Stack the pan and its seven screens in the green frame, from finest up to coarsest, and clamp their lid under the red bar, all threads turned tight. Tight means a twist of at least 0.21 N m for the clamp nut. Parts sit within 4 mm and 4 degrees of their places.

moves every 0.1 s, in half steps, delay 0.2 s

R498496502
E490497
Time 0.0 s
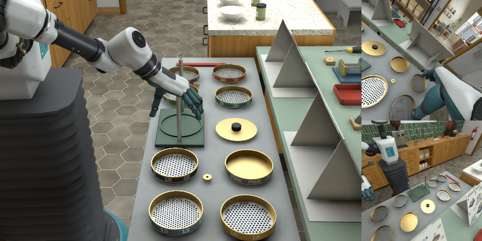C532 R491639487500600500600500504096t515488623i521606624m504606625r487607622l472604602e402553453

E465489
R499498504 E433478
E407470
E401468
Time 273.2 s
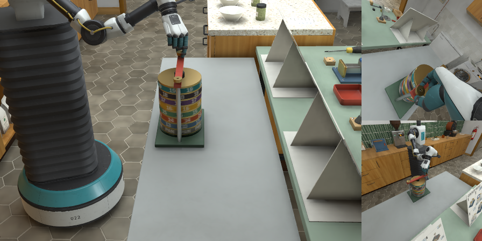C532 R495649608499600500550501413016t516527624i515569625m506545562r490543556l478542551e414637636

R498496502500376500500i499500500m500499508r500498507l501498505
R498494504502380500500i500499500m500500506l500499503
R498494502504386500500m500500502r500500504
R498494502504392500500m500500502r500500502l500500502
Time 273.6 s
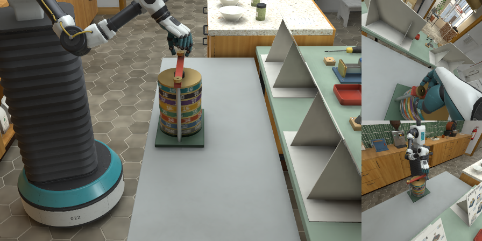C532 R495649608499600499595501468021t515522624i515572625m506543569r490541560l478540554e400637613

R498496500502398500500m500500502r500500502
R500494500502402500500
R500496498502404500500t500505500i500495500r500500502l501500502
R500496500502408500500m500500501
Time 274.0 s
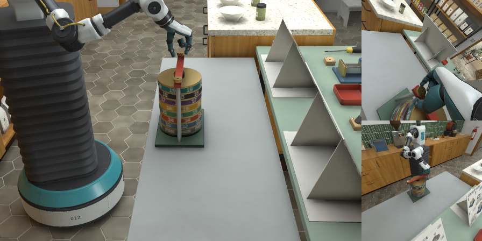C532 R495649609499600498588501548021t515522624i515572625m506543573r490541565l478540558e398626600

R498496502502414500500t500505500i500495500
R498496504502432500500t500502500i500499500
R496494502500484500500t500511497i501488497m500500499r500500498l500500499
R496496500498540500500t502525491i504475491m500500497r500500497l500500497
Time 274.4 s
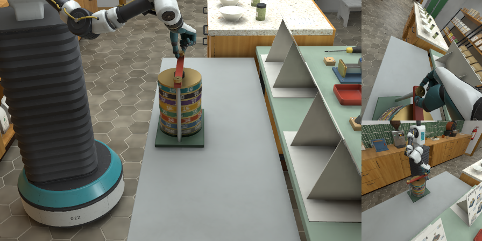C532 R495649608500600500551501586014t516526624i515568625m507543574r490541566l479539559e412619608

R494496501498576498500t503534486i505469486r500500497
R494494501500588498500t504530488i505471487m500500497r500500497l501500497
R496494504500594498500t505528489i504471488m500500497r500500497
R496494504500598500500t506526491i503473489m500500497r500500497l501501498
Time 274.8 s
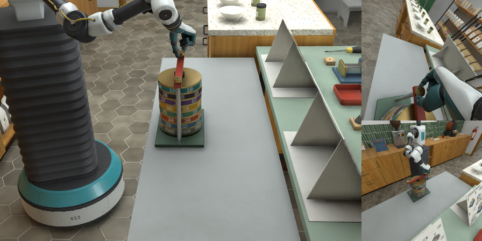C532 R495649608500600499567501575010t513529624i517565625m507543571r490540563l479539557e408621606

R496494504500600500500t505523492i504476491m500500497r500500497l500500498
R496496502500604500500t504519494i503481493m500500497l500500498
R496496502500612498500t504515496i503484495m500500497r500501497l500500498
R496494502498622498500t503513497i502486496m500500497l500501498
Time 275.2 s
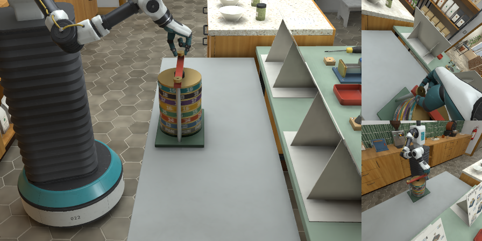C532 R495649608499600500598501519010t514529624i515565625m507543568r490540560l479540554e397627600

R498494502498624500500t502512497r500501498
R498496504498624502500m500501498r500501498l500501499
R496496502498624502500i502486496l500501499
R496494502498624502500t502512497i502487497m500501499r500501499
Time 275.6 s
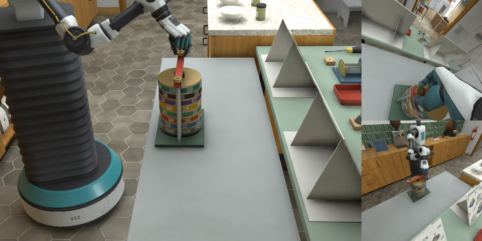C532 R495649608500600501582501443011t516529624i515566625m507543564r490541557l478541552e402638617

R496494502498626502500m500501499r499501499
R496494504498598502500t501508498i502491498r500501500
R496494504498514500500t500502499i500498499m500500501r500499500
R496496502498432500500t500499500i500502500m500499501r500499500
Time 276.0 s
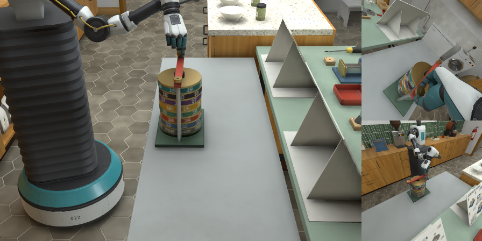C532 R495649608500600501514501401012t516528624i515566625m507545563r490542556l478542551e416635639

R494496501498386500500t500496500i500503500
R494494501498378500500t499495500i500504500
R498494502500378500500t500496500
R500496504500376500500t500497500i500501500m500500503r500500502l500499501
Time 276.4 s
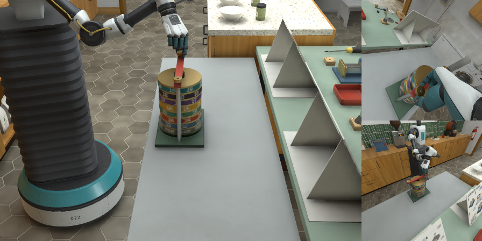C532 R495649608500600500553500415016t516526624i515569626m507544564r490542556l478542551e413638634

R498496504502376500500m500500506r500499506l500499503
R496496502502380500500t499499500m500500506l501498506
R496494500502388500500m499500506
R498494500502394500500i500501500m499500505r500500502l500500503
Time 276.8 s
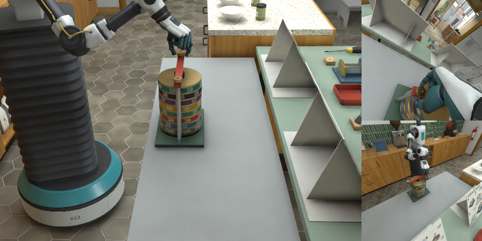C532 R495649608499600499598501482020t516522624i515571625m507544568r490541560l478541553e400636611

R500494500502398500500m500499503r500500502l500500502
R502494500502402500500m500500502r500500502
R500494500502404500500t500505500i500494500r500500503l501499502
R500496502502410500500
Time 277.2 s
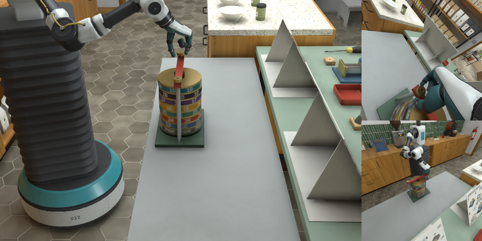C532 R495649608499600498586501551021t515522624i515572626m506543573r490541563l478540558e398625600

R498496502502414500500i500494500
R496496504502438500500t500501500i500498500
R496494502500496500500t500509498i501489497m500500499r500500499
R496496500498550500500t502521493i503479492m500500497r500500497l500501498
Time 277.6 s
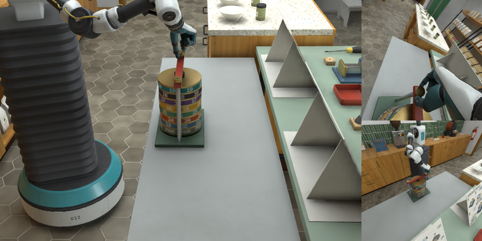C532 R495649608500600500543500590014t515526624i515567626m506543574r490541566l479539559e412619609

R494496501498580500500t502528490i504474489l501500497
R494494501500590498500t503525491i504476490m500500497r500500497l501500497
R496494502500596498500i505475491m500500497r500500497l501500498
R496494502500600498500t504523492i504476491m500500497l500500498
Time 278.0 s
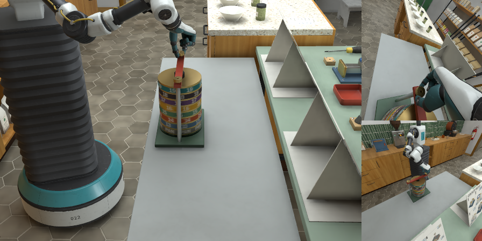C532 R495649608499600499563501578011t514528624i515564625m506544571r490541563l479539557e408621605

R496494504500602500500t504521494i502478492m500500497r500500497l500500498
R496494504500608500500t506519494i500479492m500500497l500500498
R496494502500614500500t505517495i503481494m500500497r500501497l500501498
R496494502498622498500t504514496i502484495m500500497l500501498
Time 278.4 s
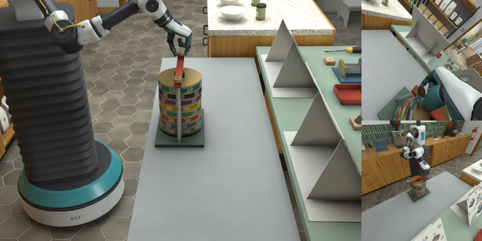C532 R495649608499600500599501515011t513529624i515565625m506544567r490540560l479539554e397627600

R496494502498624500500t503512497i501486496r500501498
R496494502498624500500t502510497i502487496m500501498l500501499
R496494504498624500500r499501499l500501499
R496494504498624502500t501511497m500501499r499501499
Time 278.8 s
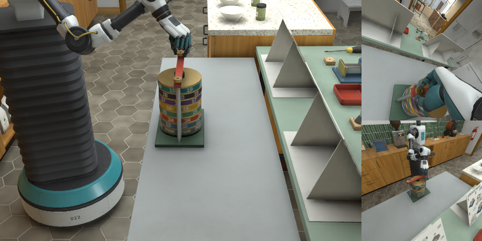C532 R495649608500600501580501439011t516529624i515565625m506544564r490541557l479540552e403639618

R496494504498624502500t501514496i503484495l500501499
R496494504498604502500t501517495i503480493r500501499
R494494505496560500500t501519495i503479493
R494494505498522500500t502519494
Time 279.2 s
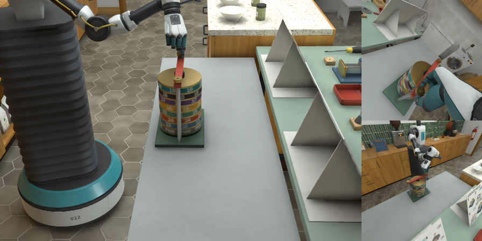C532 R495649608500600501511501401012t516529624i515565625m506545563r490542556l478542551e417634639

Rt502518494
Rt501517495i503481494
Rt500515495i503482494
Rt500514496
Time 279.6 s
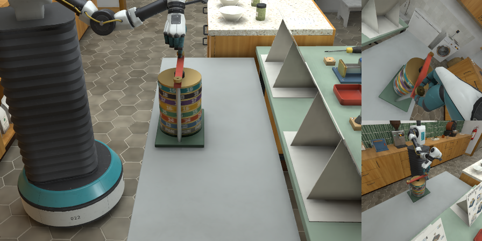C532 R495649608500600500494500400011t516529624i515565625m506545563r490543556l478542551e422630644

Ri503483495
R498494502500476500500t500507498i501491498
R498494502500432500500t500501500i499500500
R496494502500394500500t500498500i500502500
R496494502500380500500t500496500i500504500
R498496500500378500500t500495500
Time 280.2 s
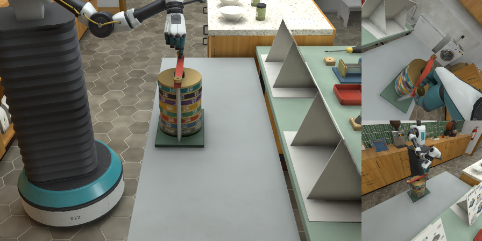C532 R495649608500600501512501401012t517528624i515566626m506545563r490543556l478542551e419633641

R498496502500378500500i500502500
R498496502500378500500t499498500m500499504r500498502l500499501
R498494504502376500500t499499500m500498507r500498506l501498505
R498494502504380500500t499499500m500498507r500500505l500499504
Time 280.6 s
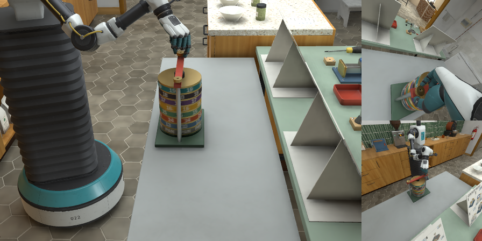C532 R495649608499600500574501432018t517524624i515570626m506545563r490543556l478542551e405639622

R496494502504388498500m500500506r500500503l501498504
R498494500504398498500m500501504r500500502l501498503
R500496500502400500500m500500502r500500502l501499503
R502496498502402500500i500497500m500500502r500499504l500500503
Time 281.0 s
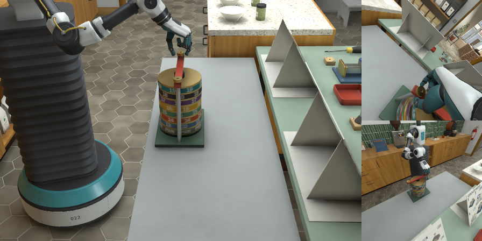C532 R495649609499600499599501516019t516523624i515571626m506543570r490541561l478540555e397629602

R500496500502406500500t499504501i500494500
R498496500502412500500i500494500
R498496502500418500500t499505500i500495500r500500501
R496496504500456500500t500503499i501495499
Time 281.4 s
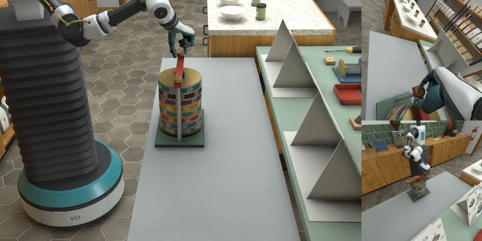C532 R495649608500600499568501573018t515523624i515569626m507543573r490540565l479539559e406622604

R496494504500514500500t501508497i502490497m500501498r500500498l501501499
R494494501498562500500t501512496i502488496m500500497r500500497l501500497
R492494499498584500500t502515496i502487496m500500497l501500497
R494494501500592498500t503520494i503480493m500500497r500500497l501500497
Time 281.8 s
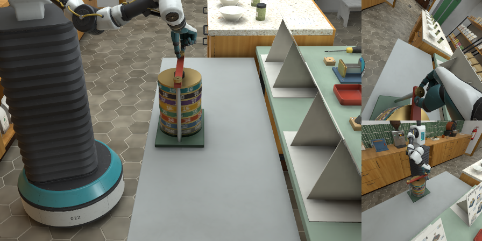C532 R495649609500600500540500592014t515526625i515565626m507543574r490540566l478539559e414618610

R496494502500598498500t505523492i504475490m500500497r500500497
R496494504500600498500m500500497l500500498
R496494504500602498500t505522493m500500497r500500497l500500498
R496494504500608498500t505521493i502476491m500500497l500500498
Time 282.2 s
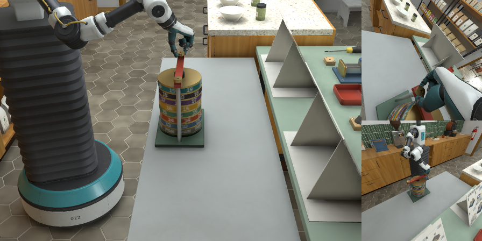C532 R495649608499600499587501550011t513529623i516565625m507544569r490540561l479539555e399624600

R496494504500618500500t505519494i502478492m500500497r500501497l500501498
R496494502500622500500t505517495i503479493m500500497
R496494502498626500500t503515496i503482494m500501498l500501499
R496494504498624500500t503514496i502483495r499501499l500501499
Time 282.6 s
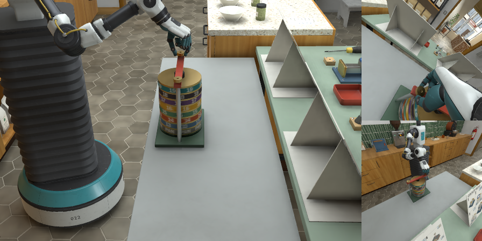C532 R495649608500600500598501481011t515529624i515565625m507544565r490540558l479540553e398634608

R496494504498624502500t502513496i501484495m500501499
R496494504498624502500t502513497r500501499l500501499
R496494504498620502500t502511497i502486496
R496494504498558500500t500505499i501494499
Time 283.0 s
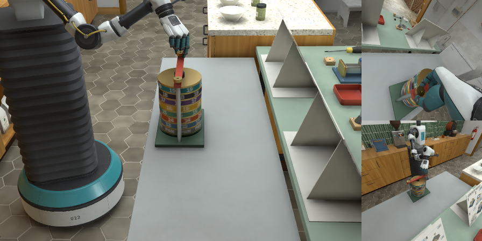C532 R495649608500600502552501415011t516529624i515565625m507545563r490541557l478541552e411639632

R496494504498470500500t499500500i501500500l500499501
R496494502498404500500t500497500i500502500r500500501
R496494500498380500500t500495500i500504500
R498496500500378500500
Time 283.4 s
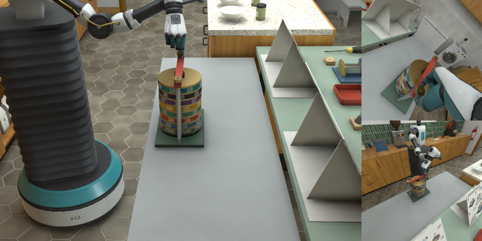C532 R495649608500600501516501401013t516528624i515567626m507545563r490542556l478541551e418634640

R498496502500376500500
R498496504502378500500i500501500m500499505r500498503l501500502
R498494504502378500500t500499500m500498507r500497504l501498503
R498494502504382500500m500499509r500499506l501499505
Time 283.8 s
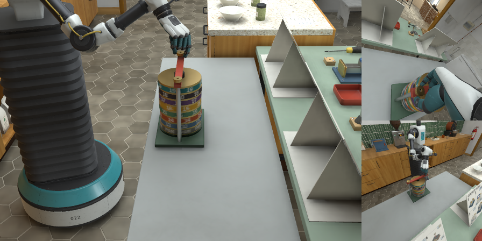C532 R495649608499600499583501444019t515524624i515571626m507545563r490542557l478541552e404639621

R498494500504390498500
R498494500504398498500r500500502l500500503
R500494500502400498500m499500502r500500502
R500494500502402500500t500503500i500495499r500500502l500500502
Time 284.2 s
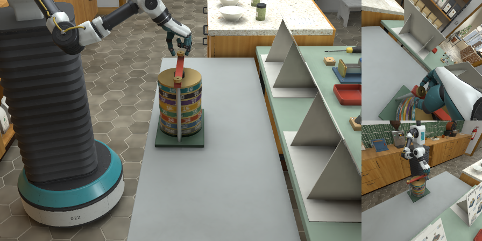C532 R495649609499600499598502519019t515523624i515571626m507543572r490540563l479539557e397628601

R500496500502408500500t500504500i500493499m500500502
R498496502502412500500i500494500
R498496502500420500500t500503500i500501500
R496494502500466500500t499503500
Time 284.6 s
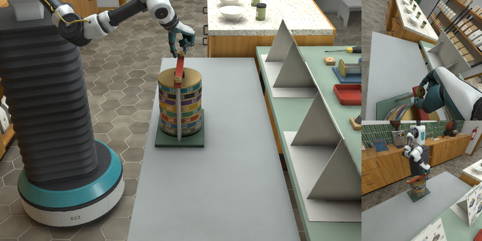C532 R495649608500600499566501575016t515525624i515568625m506543574r490540565l479539559e406622604

R496494502498526500500t500510498i501488497m500500499
R494496501498570500500t502524492i504474491m500500497r500500498l500500497
R494496503500586498500t504536484i506464483r500500497l501500497
R494494503500594498500t505532486i506468485m500500497
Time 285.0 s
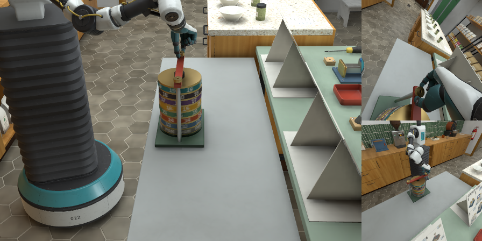C532 R495649608500600500541500591015t515526624i515568625m507543575r490540566l479539559e413618609

R496494504500596500500t506529488i505469486m500500497r500500497l501501498
R496494504500600500500t506526490i504471488m500500497r500500497l500500498
R496494504500604498500t505522492i504475490m500500497l500500498
R496494504500612498500t504519494i504478493m500500497r500500497l500500498
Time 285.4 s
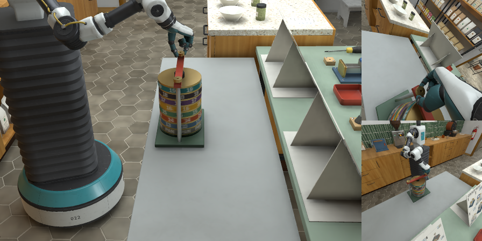C532 R495649608499600499584501554010t513530623i516565625m507543571r491540563l479539556e399625600

R496494502500618500500t504516495i503481494m500500497l500501498
R496494502500624500500t504514496i503482495m500500497r500501497l500501498
R498496502498624500500t503512497i502484495m500500497l500501498
R496496504498624500500t501511497i502485496m500501498
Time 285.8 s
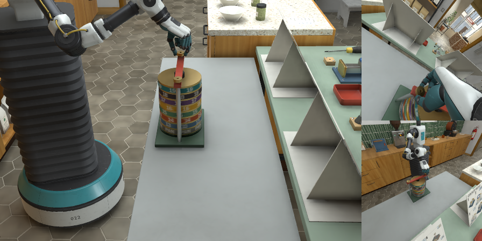C532 R495649608500600501599501487010t514529624i515566625m507543567r491540559l479540554e399635609

R496494504498626502500t501511497i502486496m500501498r499501499l500501499
R496494504498624502500t501512497m500501499
R496494504498618502500t501513496i502484495r499502499
R496494504496582502500i503484495
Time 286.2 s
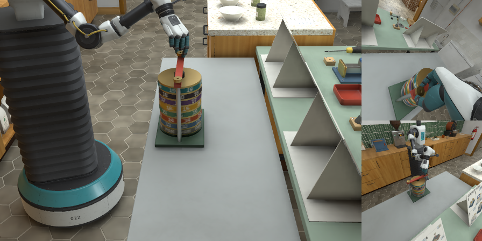C532 R495649608501600501557501418012t516528624i515565625m507544564r491541557l479541551e411638633

hold
R494494505498510502500t502515496i503482494
R496494504500502500500t502517495i503480493
R496494504t502518495i503479493
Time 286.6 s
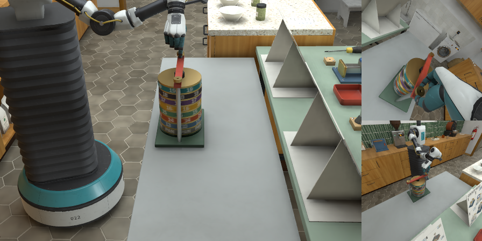C532 R495649608500600500494500400012t515528624i516565625m507545563r490542556l478542551e422630644

hold
hold
R498494502500454500500t500510498i501488497
R498496502502408500500t500501500i500499500
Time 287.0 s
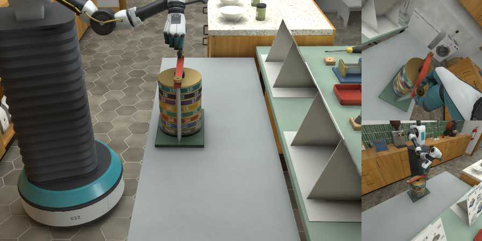C532 R495649608500600500493500400011t516529624i516565625m507545563r490542556l478542551e422630644

R496494502500380500500t500498500i500501500
R496496502500378500500t500496500i501503500
R498496502500376500500t500495500i501503500
R498496502500376500500
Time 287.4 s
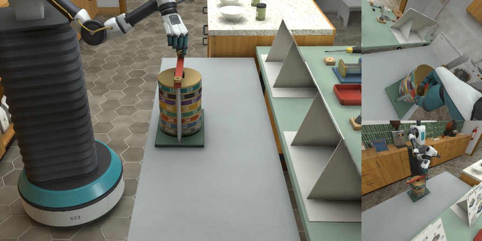C532 R495649608499600500549500413014t516527624i515568626m507545563r490542556l478542551e413637636

R498494502502378500500t500498500m500500502r500499501l500499501
R496496502502380500500i499501500m500499506r500497503l500500503
R496494502502386500500t499499500r500499506l500499504
R498494500504394498500m499500506r500499505l501497504
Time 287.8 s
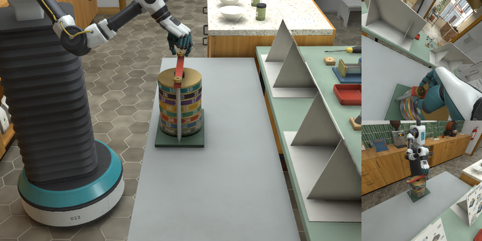C532 R495649608499600499598501478019t516523624i516570626m507544564r490542557l478541552e400637613

R500494500504398500500m499500506l501498504
R500496498502402500500r500500502l501499504
R500496500502404500500t500505500i500493499m500500503r500500504
R500496500502410500500
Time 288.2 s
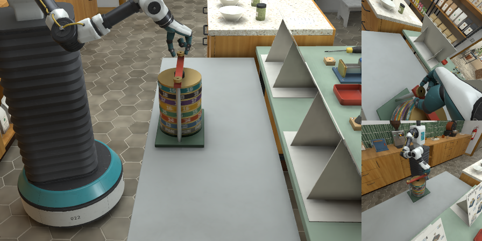C532 R495649609499600499591501540020t515523624i515571626m506544571r490540562l479539556e398626600

R500496502502414500500i500494500l500500501
R496496502500430500500t500499500i500499500
R496496502500484500500t501510497i502489497m500500499r500501499l500500499
R494494501498540500500t502523493i504478492m500500497r500500497l501500497
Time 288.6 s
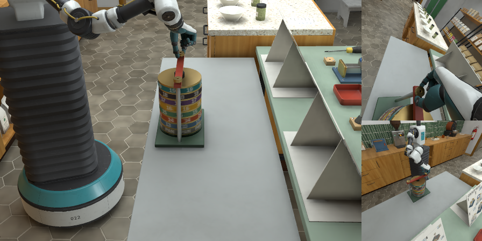C532 R495649608500600500546500589014t515526624i515567626m506543574r490540566l479539559e412619608

R494496501498576498500t503531489i505473489
R494494501500590498500t503530489i504472488m500500497r500500497l501501497
R496494502500596498500t504530489i505471488m500500497r500500497
R498494502500600500500t504527490i505473489m500500497l500500498
